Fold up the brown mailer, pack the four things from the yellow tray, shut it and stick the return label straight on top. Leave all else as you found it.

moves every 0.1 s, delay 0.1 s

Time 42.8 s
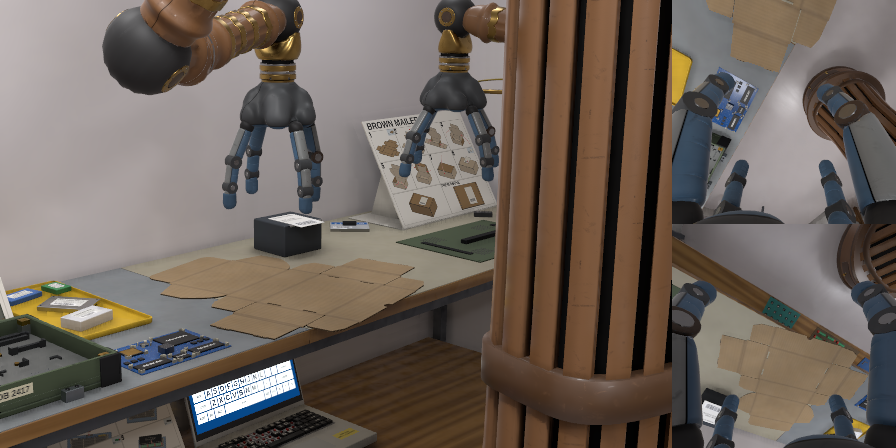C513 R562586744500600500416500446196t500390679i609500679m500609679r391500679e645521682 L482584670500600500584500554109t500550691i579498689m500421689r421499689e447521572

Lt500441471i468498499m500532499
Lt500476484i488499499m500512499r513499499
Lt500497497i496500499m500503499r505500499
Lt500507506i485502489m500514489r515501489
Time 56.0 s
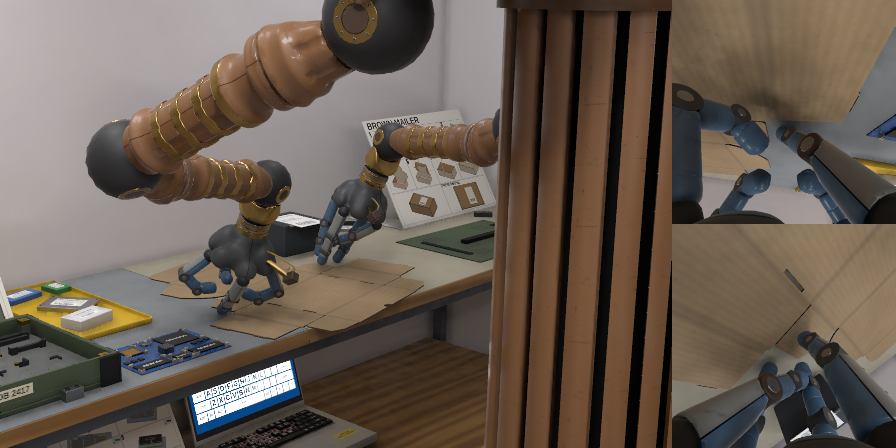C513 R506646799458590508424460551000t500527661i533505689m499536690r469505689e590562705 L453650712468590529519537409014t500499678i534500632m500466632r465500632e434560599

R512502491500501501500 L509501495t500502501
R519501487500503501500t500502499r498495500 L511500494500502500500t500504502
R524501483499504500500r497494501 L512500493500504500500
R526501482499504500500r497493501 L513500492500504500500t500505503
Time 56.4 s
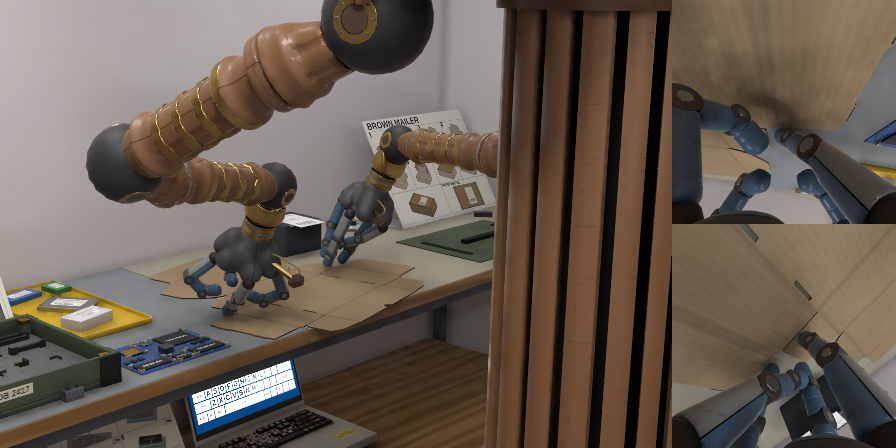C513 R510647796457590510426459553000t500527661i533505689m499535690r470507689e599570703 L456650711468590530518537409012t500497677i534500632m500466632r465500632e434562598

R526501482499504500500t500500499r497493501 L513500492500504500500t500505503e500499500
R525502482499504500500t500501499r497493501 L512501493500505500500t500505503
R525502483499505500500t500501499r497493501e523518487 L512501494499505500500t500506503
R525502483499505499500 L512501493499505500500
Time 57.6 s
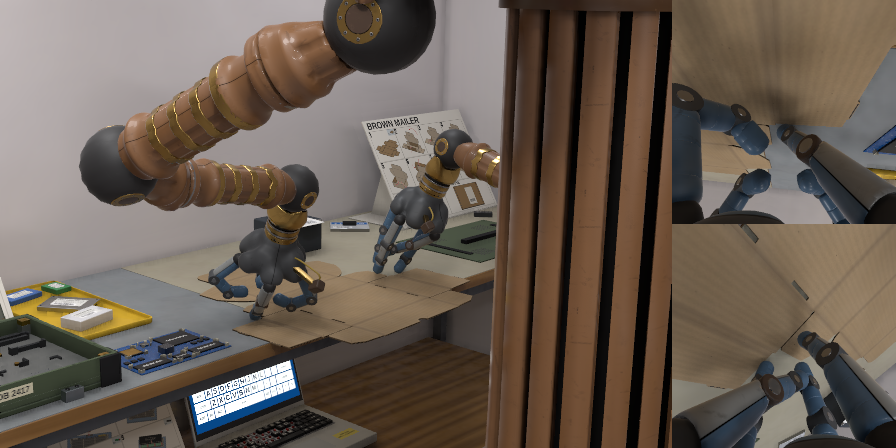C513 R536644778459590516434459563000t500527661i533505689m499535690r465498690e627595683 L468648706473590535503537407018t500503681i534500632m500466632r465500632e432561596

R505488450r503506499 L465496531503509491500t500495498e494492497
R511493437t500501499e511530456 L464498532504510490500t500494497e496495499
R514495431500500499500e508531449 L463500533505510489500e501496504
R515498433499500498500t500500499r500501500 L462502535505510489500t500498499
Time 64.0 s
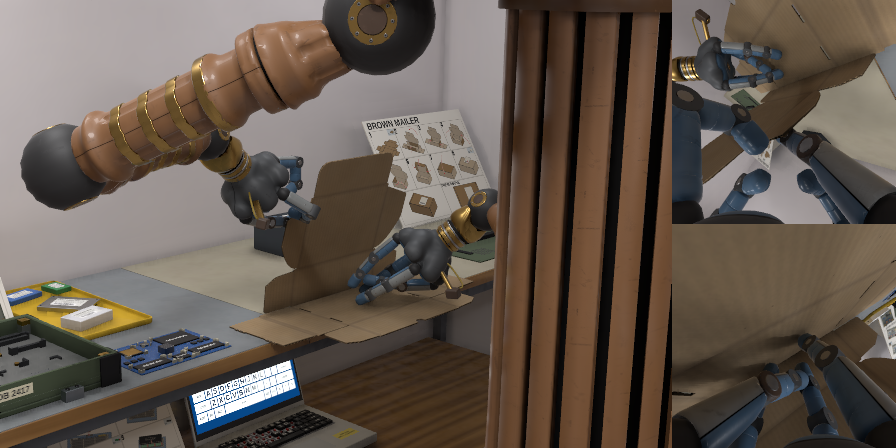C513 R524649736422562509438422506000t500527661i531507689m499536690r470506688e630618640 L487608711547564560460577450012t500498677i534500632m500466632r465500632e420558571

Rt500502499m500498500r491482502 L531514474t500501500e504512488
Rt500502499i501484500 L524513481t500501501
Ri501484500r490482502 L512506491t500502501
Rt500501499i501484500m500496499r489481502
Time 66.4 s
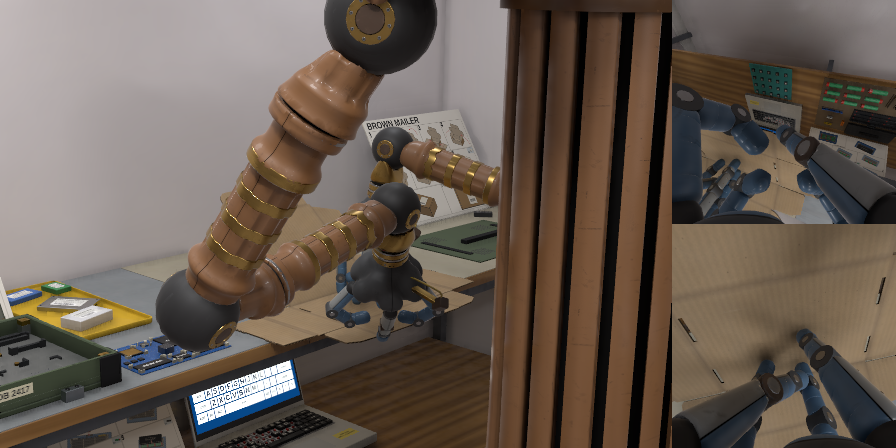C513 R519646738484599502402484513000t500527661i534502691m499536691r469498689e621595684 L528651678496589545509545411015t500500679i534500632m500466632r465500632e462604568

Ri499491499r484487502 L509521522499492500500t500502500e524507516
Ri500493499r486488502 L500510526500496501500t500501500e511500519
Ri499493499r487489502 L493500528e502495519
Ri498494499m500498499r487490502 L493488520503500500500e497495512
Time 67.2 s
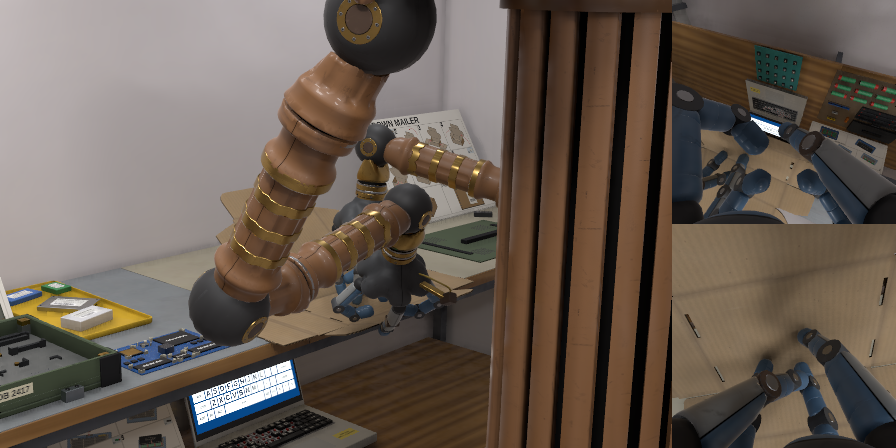C513 R519646738491600501401491513000t500527660i535502690m499534689r468497690e615591688 L528649692491586550515551415019t500504681i534500632m500466632r465500632e471606578

Ri499496500m500497500r487494502 L489475508510514501500t500494497
Ri498496500r488495502 L485479511510515501500
Ri495496499m500497500r488496502 L482483514510516500500
Ri495496499m500497500r488497502 L480488516507516499500t500490495
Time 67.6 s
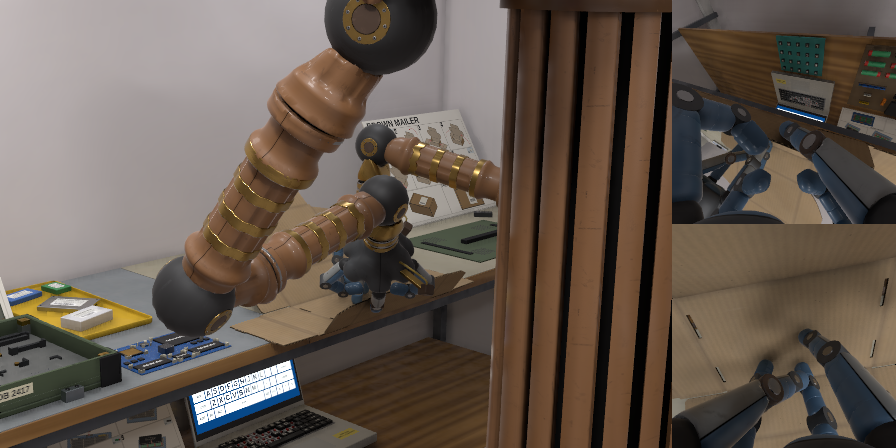C513 R519646738492600501401491513000t500527661i535504690m499536690r468498690e616591688 L524640697501578563497563422020t500506682i534500632m500466632r465500632e460601574

Rt500501499i494497499m500496499r488498502 L478492519504516499500t500489494e463471503
Ri494497499m500496499r488499502 L477497521502516499500t500489494e464466509
Rt500501499i493497499r488500502 L477500521501515500500t500491495
Ri492497499m500496499r489501502 L484501514500510500500
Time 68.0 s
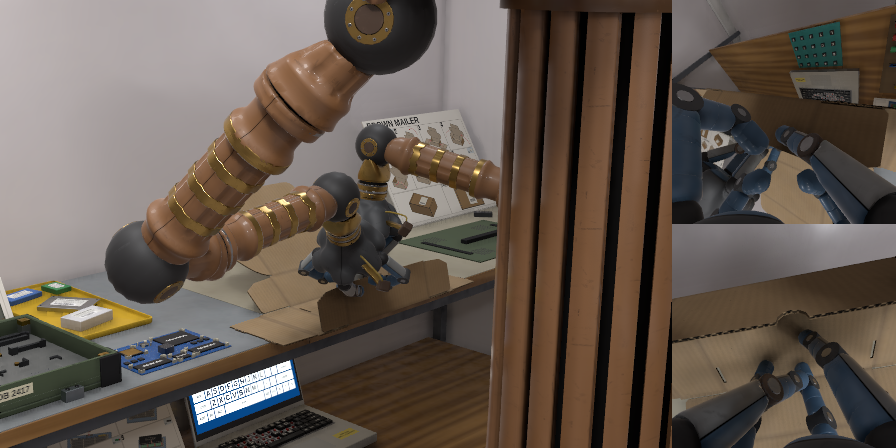C513 R519646738492600501401492513000t500527661i535505690m499536690r468499690e616590688 L514638705519574564478567429011t500496677i534500632m500466632r465500632e442586575

Rt500504497r489502502 L494499505
Rr490502502 L506493492
Rt500501499i495496499m500497499r490503502 L513485481500499500500
R504515500501501504500i493496498r490504502 L505477474499491500500t500501500
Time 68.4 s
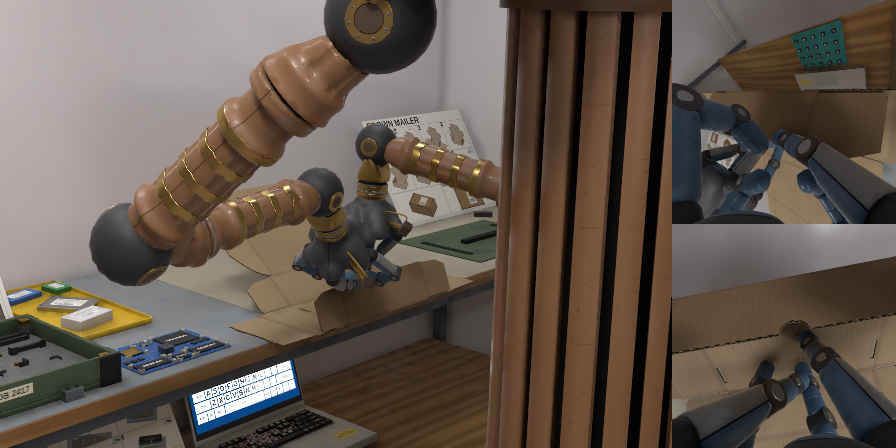C513 R519646738492600501401492514000t500528660i534505691m499536690r468499689e616590688 L515635703521574563476567429008t500494675i534500632m500466632r465500632e440584575

R505515499502501508500t500500499i492496498m500498499r490505502 L492470473498481500500t500502501
R506515499502500510500t500501498i494496498r490505502 L482466475497475498500t500505503e512517485
R505516499502499511500t500500499i493496498r491505502 L476465478496473494500t500505503e512515488
R504516499502500511500t500504497i492495498m500497500r491505502 L469469487495477485500t500504502e509512483
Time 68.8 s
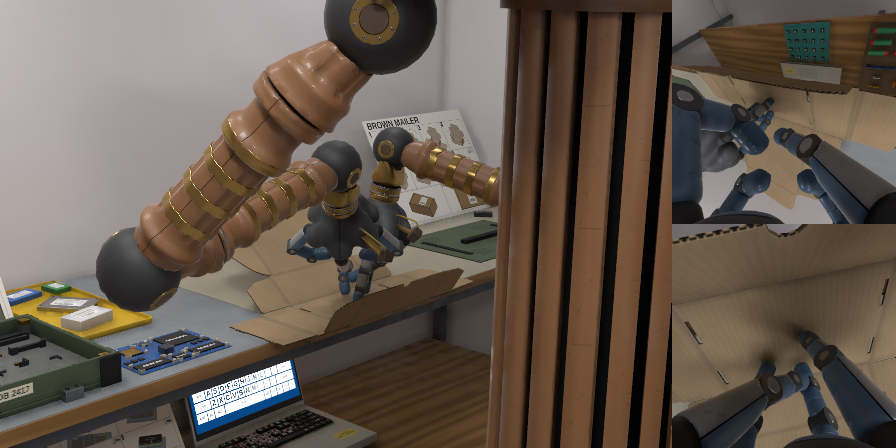C513 R521646738480598503403480514000t500528660i534506690m499535690r469502689e621595683 L510622692506576565499565424012t500497677i534500632m500466632r465500632e443591567

R504515499501500511500t500502498i490495497 L464474497496482476500t500502501e505509476
R503515499501499511500t500503497i489494497 L457478507497485472500
R501515499501499511500t500501499i491493498m500498499r488503502 L455482513497486472500
R499513498500499507500i494494498m500497499r488502502 L470489510498491481500
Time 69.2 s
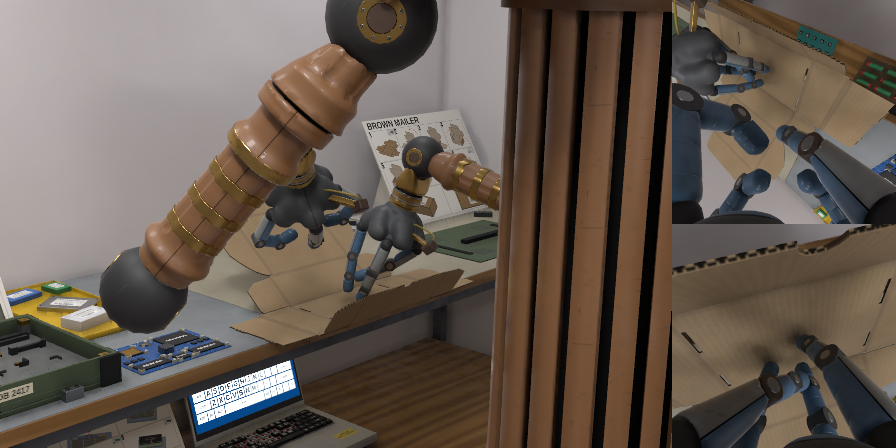C513 R523647738463593507408463513000t500528660i527506688m499536690r471505689e629603673 L494610691516576563541553426015t500500679i534500632m500466632r465500632e446595558

Ri496494499r487500502 L489496504
Rt500499501i498494500m500498500r489498502
R498512500t500500499r490497502
Rt500501499i500495500m500498500r491496502
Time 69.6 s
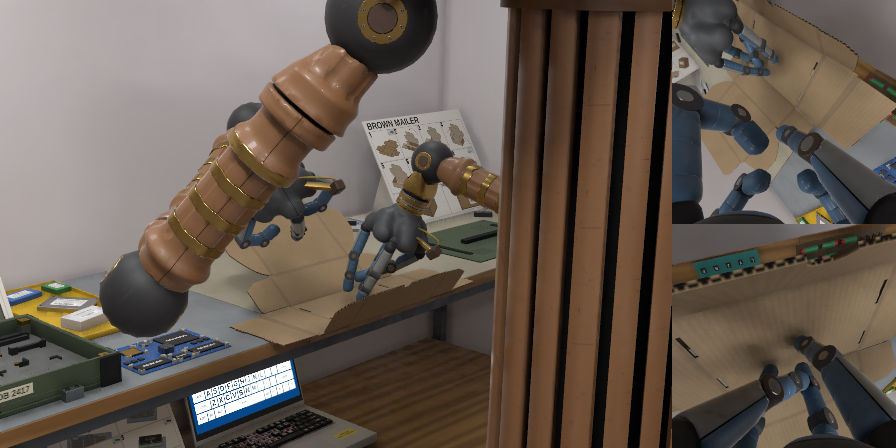C513 R523647738459591506410458513000t500528660i525505688m499536690r467508690e630605668 L488609693521574564551547428015t500500679i534500632m500466632r465500632e447595556

Rt500501499i502495501m500497500r491495502
R498512500t500502499i503495501r491494502 L501501501
Rt500501499i505495502m500495499r490493502 L501502502
Rt500501499i505495501m500496499r489492502
Rm500497499
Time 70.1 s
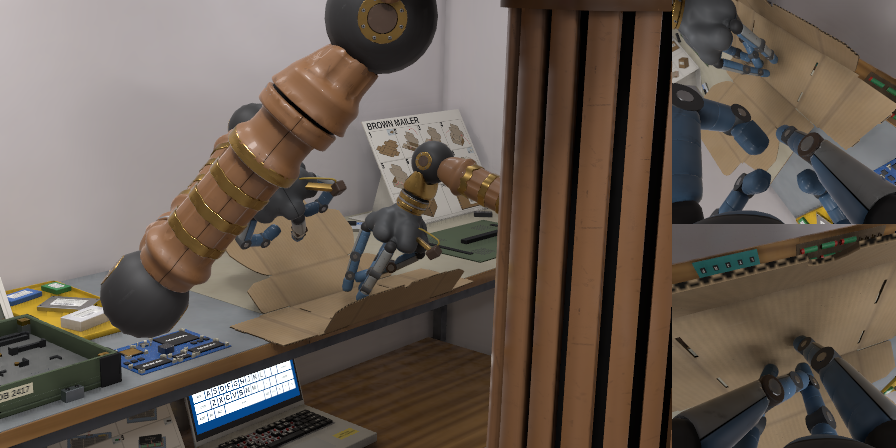C513 R523647738458591506410458512000t500527661i525505688m499537691r468508690e630605668 L488609693521574564551547428015t500500679i534500632m500466632r465500632e447596556

Ri505495501m500496499r489491502
Ri509495502r490490502
Lt500501501m500500501r500500501
Rm500497499r490489502 Lt500516506i505500513m500496513r496500513
Rt500500499i511496503 Lt500552513i524500537m500476537r476500537
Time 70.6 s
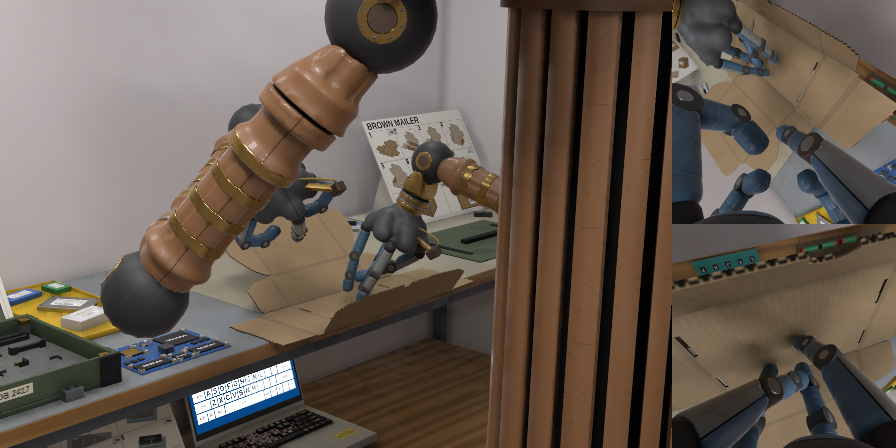C513 R522647738458591506410458512000t500527661i526505688m499536690r468507690e630605668 L488609693521574564551547428015t500500679i534500632m500466632r465500632e447596556

Ri512496503r490488502 Lt500579507i556500545m500445544r445500544
Rt500501499i513496504m500499500r489487502 Lt500586494i568500530m500432530r432500530
Rm500499500 L500500500t500555490
Ri514496503r488486502 Lt500526491
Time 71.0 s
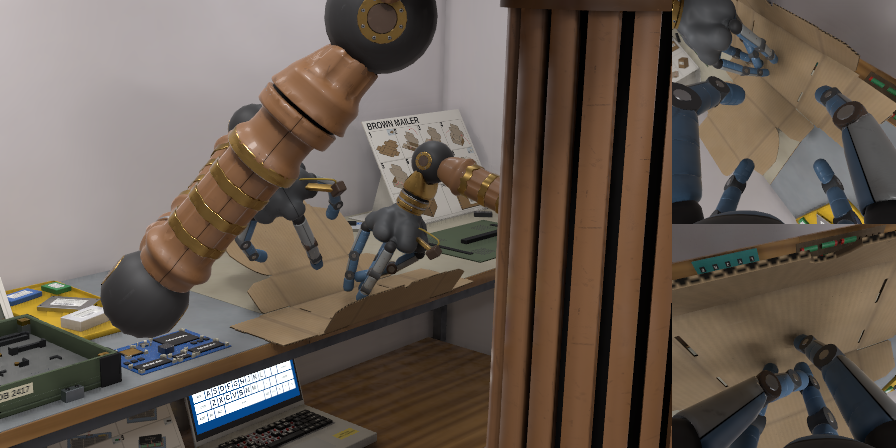C513 R522647738458591506410458512000t500527660i526504688m499535690r468506690e630605669 L488609693521574564551547428145t500580689i585500680m500415680r415500680e447596556

Ri518497503 Lt500511496i508500499m500493499r493500499
Rt500502499i517497503m500497500r487486502 Lt500506497i503500499
Ri518497503r486485502 Lt500505499
Rt500501499i519497503m500496499 Lt500502499
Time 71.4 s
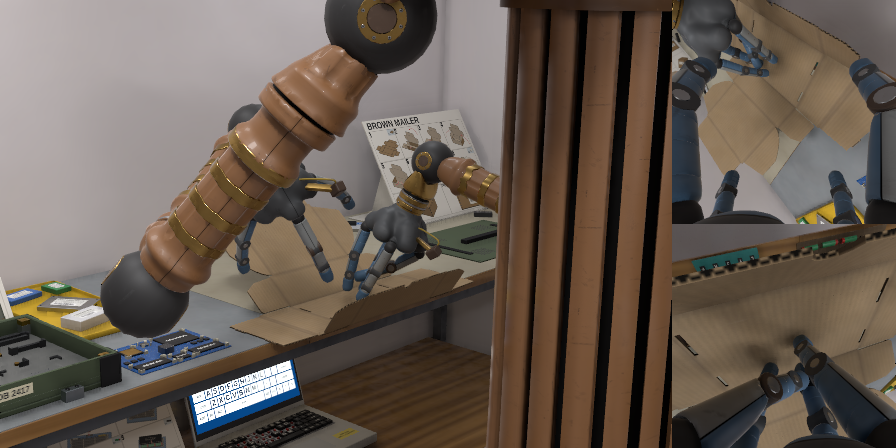C513 R522647738458591507410458512000t500528660i526504689m499537690r469506690e630605668 L488609693521574564551547428195t500609680i610500679m500391679r390500679e447596556

Rt500502498i520497503m500496499r487484502 L499500502500499498500t500494500i498500500m500503500r503500500
Ri521497503r487484502 L489501511497495490500t500487500i492500500m500508500r509500500
Rt500501499i522498503m500496499r487483502 L479502520493491482500t500488500i488500500m500511500r511500500
Ri522498502 L476504524492489479500t500491500i489500500m500510500r510500500e496494519
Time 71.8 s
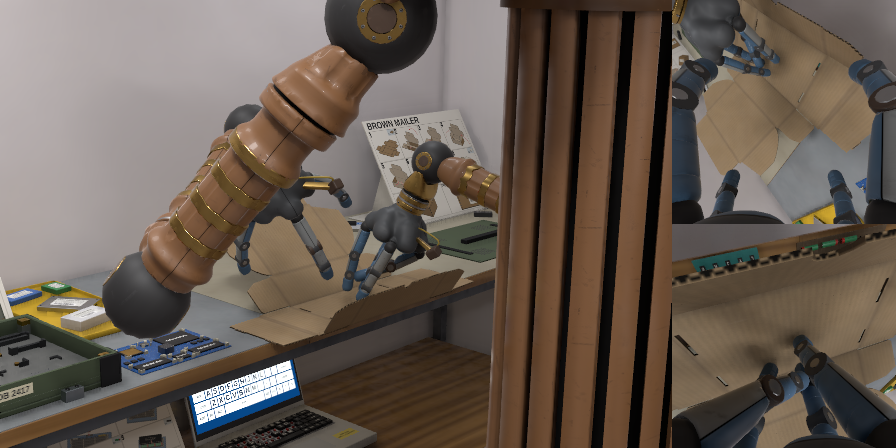C513 R522647738458591507410458512000t500528660i526504689m499536690r469506689e630605669 L486609695523574563556543429189t500603679i606500679m500395679r394500679e447596557

Ri523498502 L478506524492489478500t500495500i489500500m500510500r510500500
Rt500500499i523498502m500497499r487483502 L480507523492488478500t500496500i496500500m500510500r510500500
Ri516497501m500498499 L482508522492488478500t500495500i496500500m500503500r503500500
Rt500503497i516497502r486483502 L485511521493488478500t500495500i496500500m500503500r503500500
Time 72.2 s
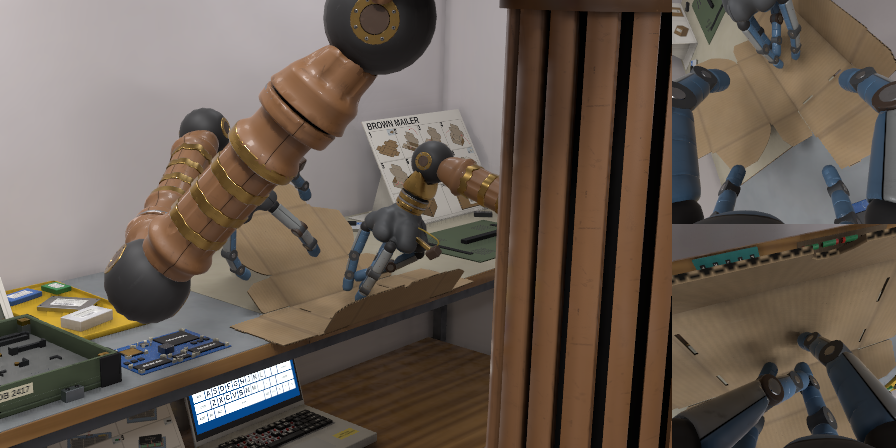C513 R522647738458591507410458512000t500528660i534506688m499535690r469505689e630605668 L477612706538572558577511437166t500594679i593500679m500408679r408500679e446594566

Rt500505496i515496502 L487512521493488478500t500501500i493500500m500505500r505500500
Rt500504497i513496503m500502501r485483502 L488514520493489479500t500492501i479500501m500521500r521500500
Rt500500499i512496503r485482502 L490517520493490481500t500499500i499500500m500501500r501500500e503497516
Rt500500499i511496504 L493525520493492484500t500491500i492500500m500508500r508500500e504496518
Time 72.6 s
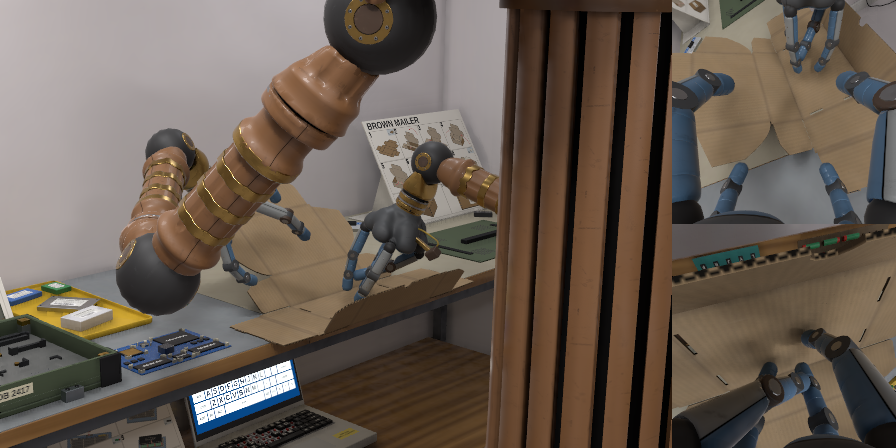C513 R522647738458590508410457512000t500529659i537506688m499537690r469504689e630606668 L471617715551563558584476452153t500590680i584500679m500417680r417500680e449594573

Rt500498501i510495503m500497499 L497530518494495488500t500502499i510500499m500490499r490500499e506496521
Rt500496504i510495503m500496499 L508524515496502492500e504493524
Rt500503498 L518513513498509497500
Ri510495503 L522505513499511499500
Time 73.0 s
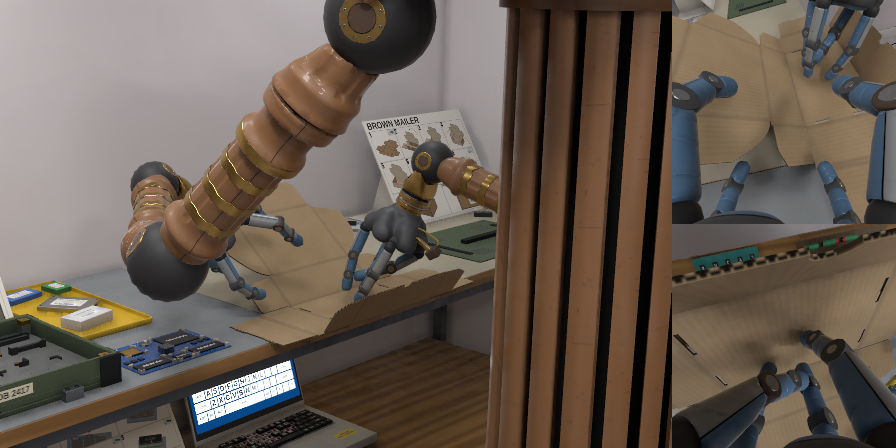C513 R522647738458590507410457511000t500527660i536506689m499536690r468504690e630605668 L471627723561557555579455459152t500587679i585500679m500415679r415500679e450591582

Rt500504497i510495503m500498500 L523501513499511499500i501500500
Rt500500501i509495503r486482501 L522499514499511499500
Rt500501499 L522497512500510500500
Rt500502498i509494502m500496499 L523492499504508504500
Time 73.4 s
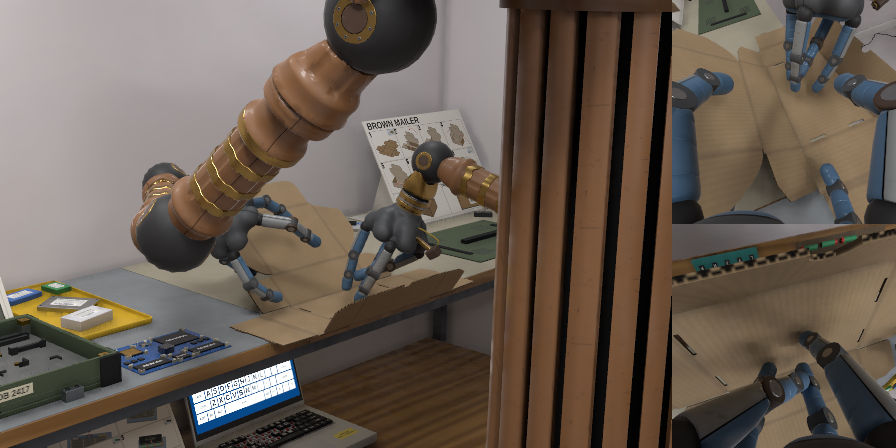C513 R522647738458590507410457511000t500528660i534506690m499537691r467504690e630605668 L480628728571557543570452447157t500588679i588500679m500412679r412500679e451584596

Rt500501499m500495499r488482501 L524489485508506509500e497511481
Rt500502498i508494501r486482502 L524492478510504512500e497518469
Ri509494502m500497499 L524497477511503512500e503521468
Rm500496499r486482502 L524502477511502512500e508524467
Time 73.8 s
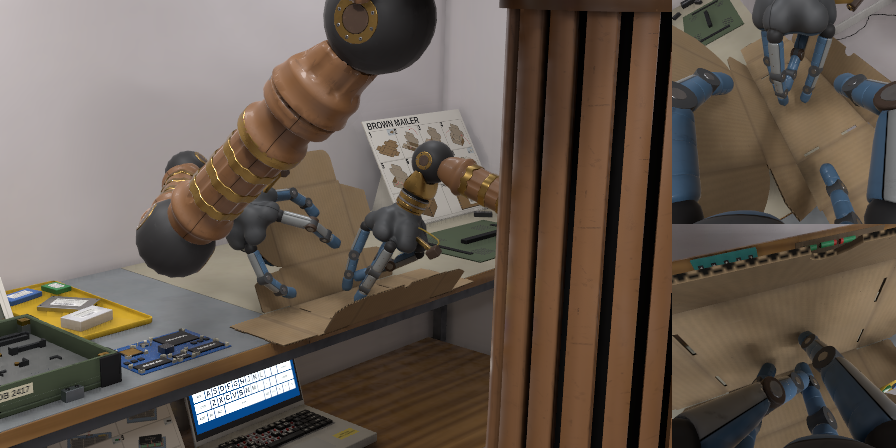C513 R522647738458590506410457511000t500528660i533506690m499536690r466504689e630605668 L490625724568561542570466437157t500588679i588500679m500412679r412500679e451588590

Rr489482501 L525504478511501512500e513525467
Ri511494502m500498500 L525505478511500512500e517525468
Rr490482501 L525505478510500511500e520524468
Ri512494502r488481502 L525506477509501510500e523523469
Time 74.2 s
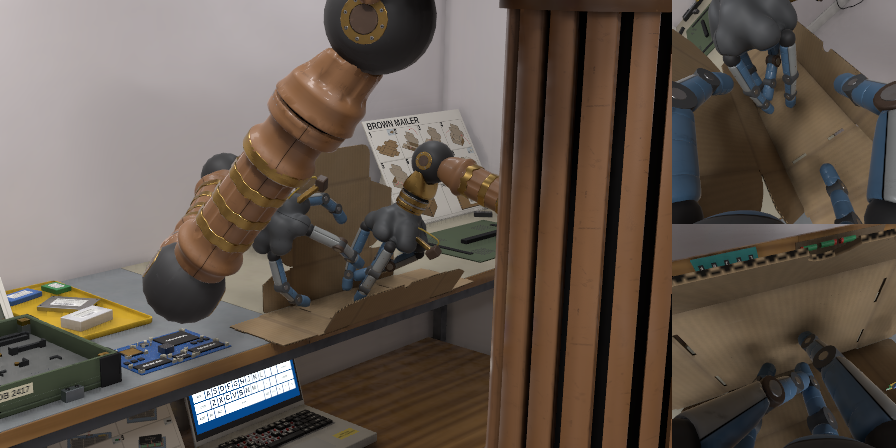C513 R522647738458590506410457511000t500528660i533506690m499537690r466504689e630605668 L502627713555564554573494432157t500588679i588500679m500412679r412500679e460602571

Rm500496499r487481502 L523507478509501510500e526522471
Rt500501499i512493502m500495499r491481501 L515508485509500510500e524519475
Ri511493502m500496499r489481501 L508510492509500511500m501503501e521514480
L505511496510500511500m501507501e520512482
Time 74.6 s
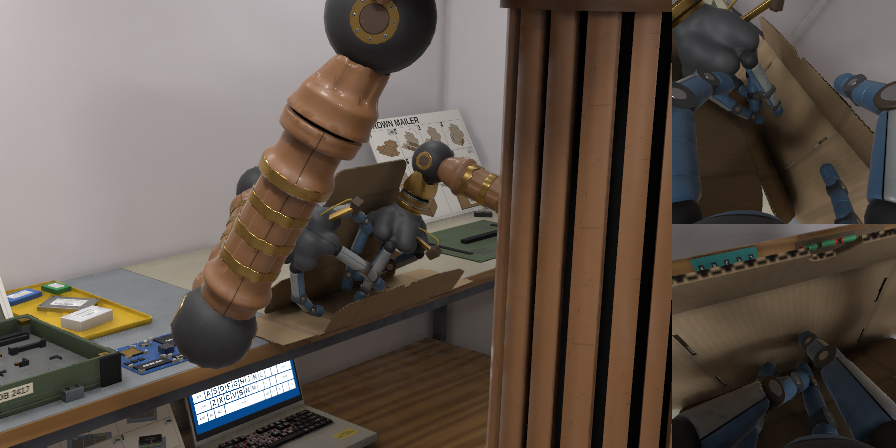C513 R522647738457590507411457511000t500528660i533506690m499536690r467504690e630605668 L509629706546563562573513433162t500588679i588500679m500406678r412500679e469609562

Rt500501499i510493501 L504510497509500510500m501510502e520511483
Ri509493501 L500507500505500507500m501512502
Ri510493501m500498499r490481501 L494504506501500502500m502513502
L485503513497500497500m502514501
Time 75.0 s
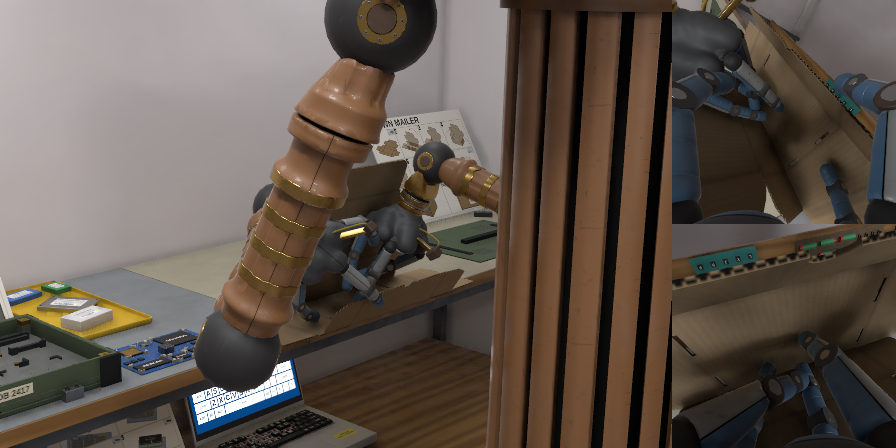C513 R522647738457590507411456512000t500528661i534506690m499536690r467504690e630606668 L509632706538561570570531435163t500588679i588500679m499405678r412500679e475613556

Ri508493502r491481501 L478503518493500493500i498500500m501506501r502500500
Rm500501500 L479503516491500491500t500493501i491500501m498503501r509500501
Rm500502501 L485504510491500491500t500490501i486500501m498503501r513501501
L491510504492500491500t500493500i492500500m499501500r508500500
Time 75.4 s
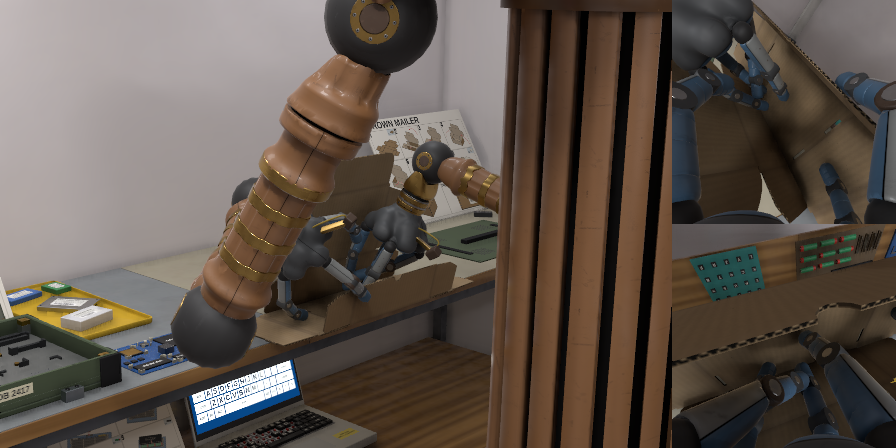C513 R522647738457590507411457512000t500528660i534505690m499536690r468503690e630605668 L502633712543563564572519433154t500589679i586500679m501416680r415500679e466607564

Rt500501499i507493501 L494513501493500492500t500495500i496500500m500502500r504500500
Ri506493501m500497500 L497510500495500495500m500500499r497501500
Rm500496499 L500507500t500497500i502500500m500500499r490502500
Rm500495499 Lt500498500i503500500
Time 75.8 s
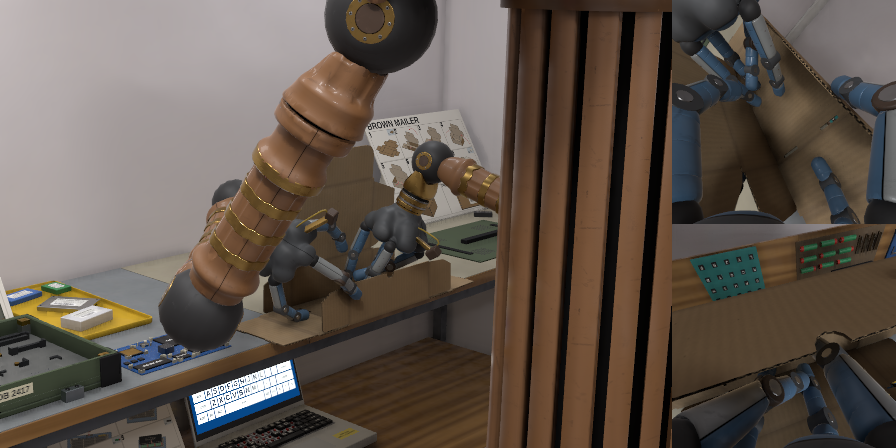C513 R522647738458590507410457511000t500528660i534505690m499539691r467503690e630605668 L499637713550564558573504432149t500584679i577500679m500416680r431498679e462604569

Ri505493501m500494499r491482501 Lm501501500
Rm500496499 Li503500499m500501500r487502500
Ri504493501m500495499 Lt500499500i502500500r490502501
L502505499i499500500m499500500r497501500
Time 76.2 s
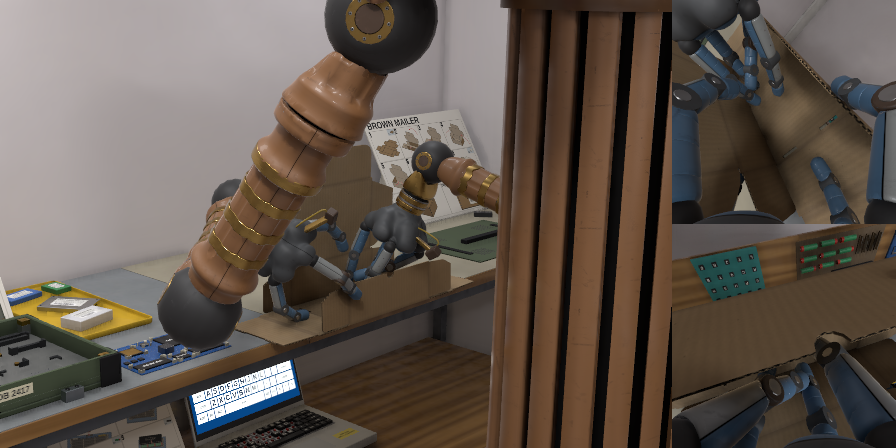C513 R522647738458590507410457511000t500528660i534505690m499536690r468503690e630605668 L499637713550565557573504432150t500584679i580500679m501414679r432498678e462604569

Ri503493501r492482500 L503505499t500501500i499500500r499500500
L503504499t500501500i500500501m500499500r497500500
Rr491482500 Lt500502500i502500500m500499500
Lt500502500i503500500m500498500r494501501
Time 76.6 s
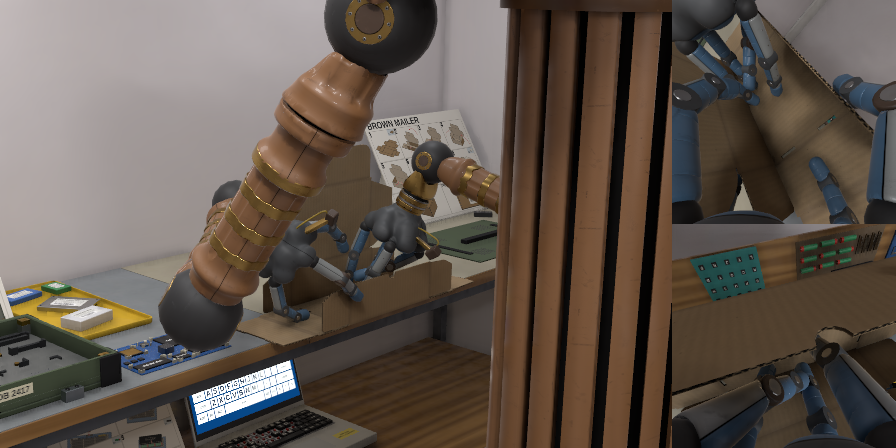C513 R522647738458590507410457511000t500528660i534505690m499536690r467503690e630605668 L499637712550565557573504432156t500587679i581500680m501412679r434497678e462604569

Rt500501499i502493501m500497499r493482501 Lt500504500i506500500m499496501r488502501
Lt500506500i508500500m499492501r475503501
Lm499492501r468504500
Ri502492501m500499500 Lm500495499r464505498
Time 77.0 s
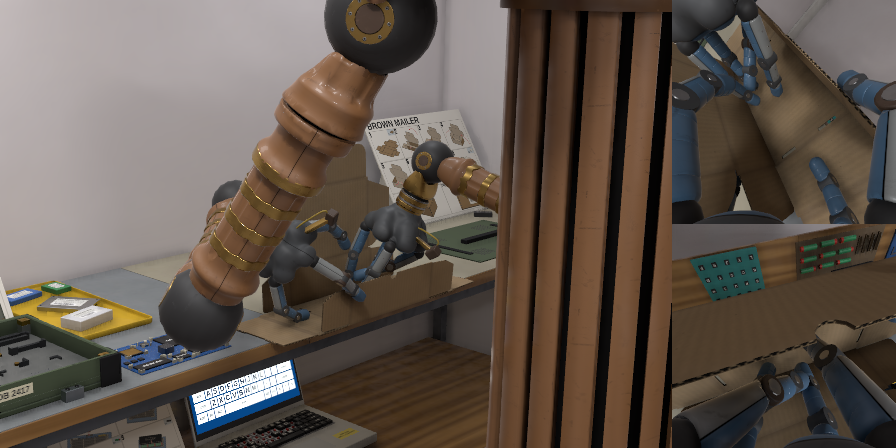C513 R522647738458590507410457511000t500528660i533505690m499536690r467503690e630605668 L499637712550565557573504432170t500593679i587500680m500404679r432497679e463604569

Lt500499499i501500499m500498499r461506496
Lt500497499r457506494
Ri498492500 Lm501500500r454507494
Ri497492499r493482501 L502507499i501500500m502501500r451507492
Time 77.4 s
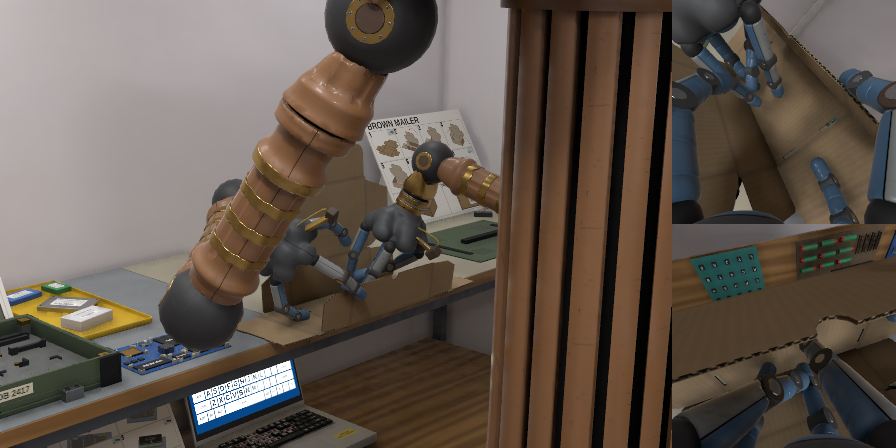C513 R522647738458590507410457511000t500528660i532505690m499537690r467503690e630605668 L500636713550564558573504432173t500594678i589500679m498401679r429497680e462604569

Rm500497499 Lt500497501m503502500r447508490
Ri499492499 Lm503502500r446508487
Ri503492500r496482500 Lm503502500r444508486
Rt500501499m500498500r497483499 Lt500497501r442509484
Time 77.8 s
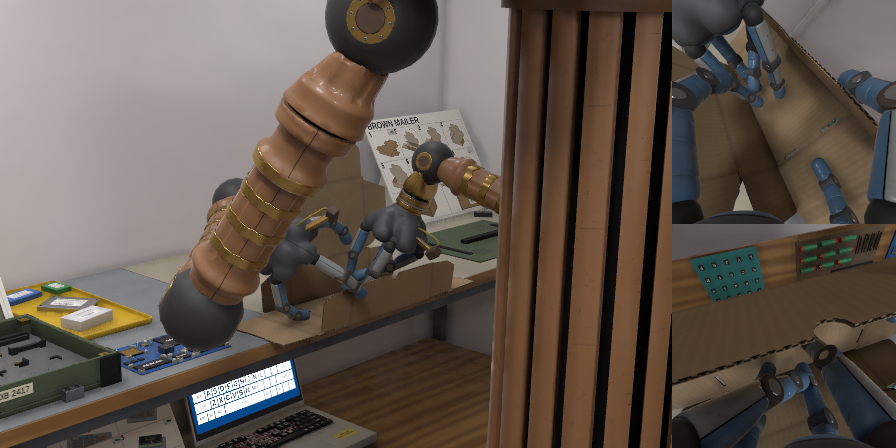C513 R522647738458590507410457511000t500528660i532505690m499536690r467503690e630605668 L500636713550564558573504432170t500593678i590500679m499403679r427497680e462604569

Rr498483499 Lm503501500r440509483
Rr495483499 Lr439509481
Rr493483500 Lr438509481
Ri500492500m500496499 Lt500498501m503501501r439510481
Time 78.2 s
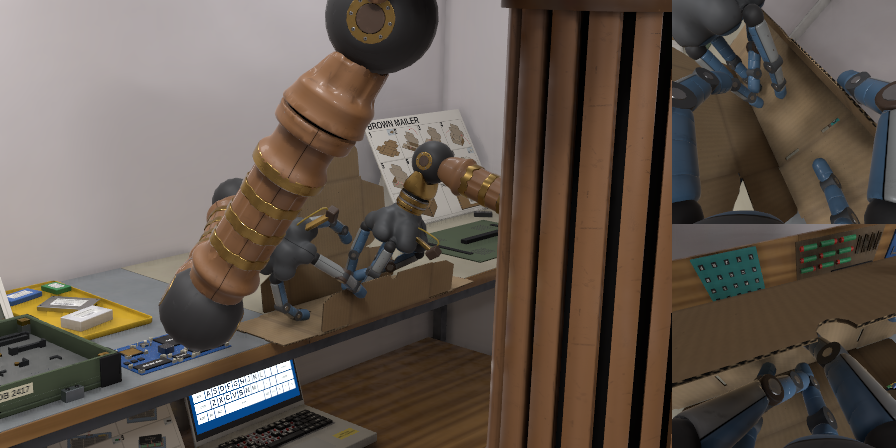C513 R522647738457590507410457512000t500528660i534506690m499537691r467503689e630605668 L500635713551564558573504432169t500592679i590500679m499404679r426498680e462604569

Ri500492500r492482501 Lt500497501i498500500m503503501r440510482
Ri499492500 Lt500500501i502500500m503499501r438510480
Lt500501500i502500500m503499500r438510480
Ri498492500r493483501 Lm503498500
